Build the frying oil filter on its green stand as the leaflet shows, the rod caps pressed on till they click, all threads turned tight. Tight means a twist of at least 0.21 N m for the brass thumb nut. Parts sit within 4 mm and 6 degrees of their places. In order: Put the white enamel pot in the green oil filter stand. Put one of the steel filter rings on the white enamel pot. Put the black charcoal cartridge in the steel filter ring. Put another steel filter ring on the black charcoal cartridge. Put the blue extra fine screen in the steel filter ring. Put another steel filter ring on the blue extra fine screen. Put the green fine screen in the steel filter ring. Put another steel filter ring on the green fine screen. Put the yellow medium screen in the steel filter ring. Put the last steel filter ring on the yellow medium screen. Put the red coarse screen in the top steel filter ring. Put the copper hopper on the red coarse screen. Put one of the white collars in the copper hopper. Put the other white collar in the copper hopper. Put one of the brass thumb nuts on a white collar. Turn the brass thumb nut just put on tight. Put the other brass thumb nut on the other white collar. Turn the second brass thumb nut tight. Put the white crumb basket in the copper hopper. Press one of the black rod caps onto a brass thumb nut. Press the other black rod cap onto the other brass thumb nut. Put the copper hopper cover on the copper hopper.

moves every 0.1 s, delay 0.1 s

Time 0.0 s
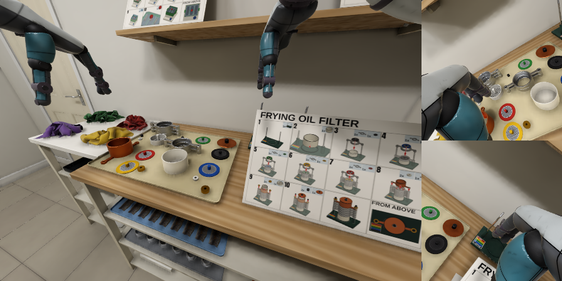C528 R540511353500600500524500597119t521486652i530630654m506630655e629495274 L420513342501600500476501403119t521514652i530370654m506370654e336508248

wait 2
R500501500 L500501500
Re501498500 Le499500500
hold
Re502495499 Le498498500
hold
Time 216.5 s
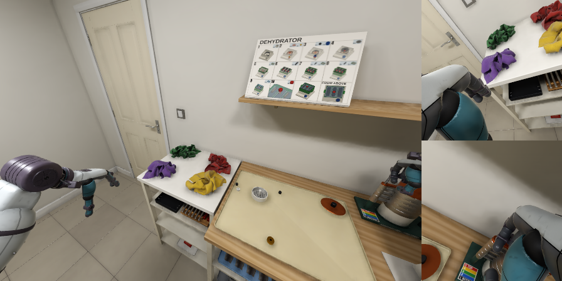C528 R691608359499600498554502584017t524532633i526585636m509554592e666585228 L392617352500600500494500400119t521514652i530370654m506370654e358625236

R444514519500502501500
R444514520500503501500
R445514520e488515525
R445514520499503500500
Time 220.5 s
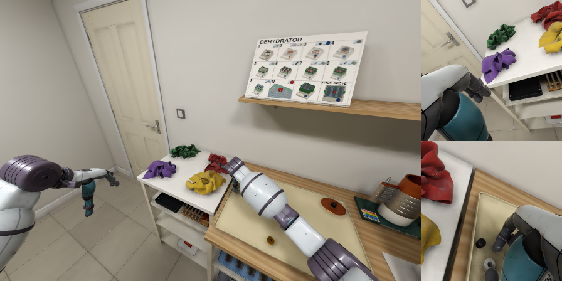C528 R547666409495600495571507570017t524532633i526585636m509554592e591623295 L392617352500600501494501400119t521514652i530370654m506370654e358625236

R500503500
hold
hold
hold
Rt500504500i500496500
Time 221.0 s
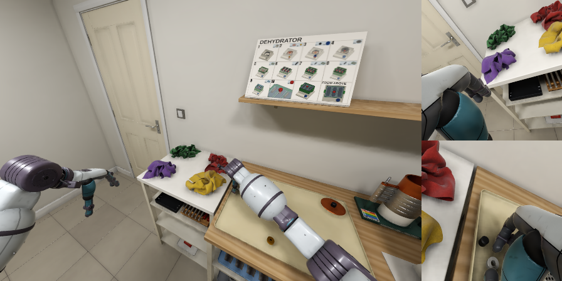C528 R546668410495600495571507570017t524532633i526585636m509554592e590624295 L392617352500600500494500400119t521514652i530370654m506370654e358625236

Rt500505500i500494500
hold
Ri501494500
Rt500501500i501494500
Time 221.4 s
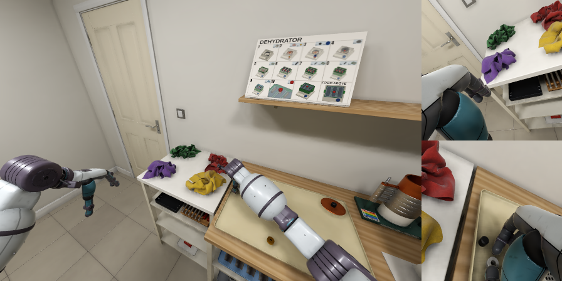C528 R546668410495600495571507570009t524537634i526578636m509554592e590624295 L392617352500600500494500400119t521514652i530370654m506370654e358625235

Rt500501500i501494500
Rt500503500i501494500
Rt500499499i500499499
Rt500501498i500498498
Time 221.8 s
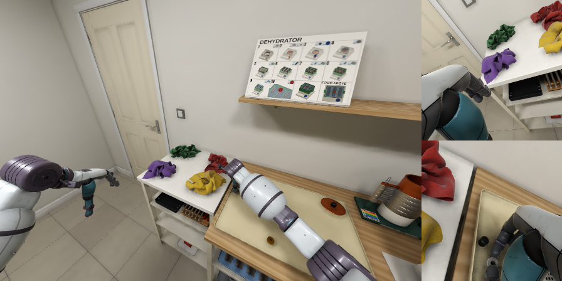C528 R546668410495600495571507570006t524537634i527573636m509554592e590624295 L392617352500600500494500400119t521514652i530370654m506370654e358625236

Rt501504497i501497497m500500496
hold
Rt501505499i501496499m500500496
Ri500496499m500500496
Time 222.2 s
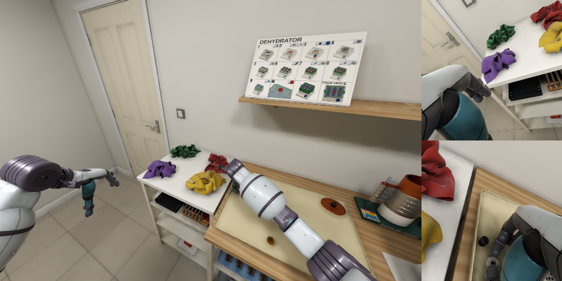C528 R546668410495600495571507570006t524537633i528573635m509554589e590624295 L392617352500600500494500400119t521514652i530370654m506370654e358625235

Rm500500496
Rm500500496
R501498500
R503490499m500500496
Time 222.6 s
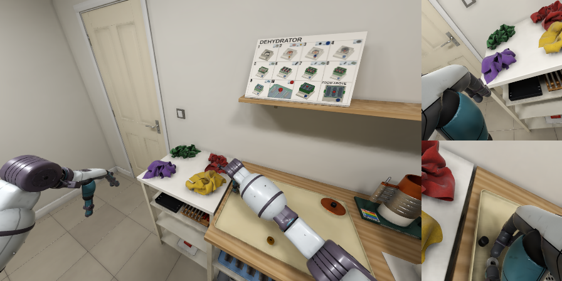C528 R546668410495600495571507570006t524537634i527572635m509554584e590624295 L392617352500600500494500400119t521514652i530370654m506370654e358625236

R509480498
R524474494
R539474489t501505498m500501498e533493490
R549477486e539493485
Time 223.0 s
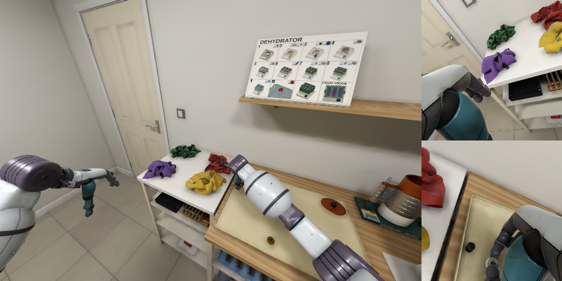C528 R555659407495600495571507570006t524537634i527572635m509555580e598622293 L392617352500600500494501400119t521514652i530370654m506370654e359625235

R552477486e539492483
R553478486500498500500e539491480
R552480486500496499500e540491478
R552480486500495499500e540490476
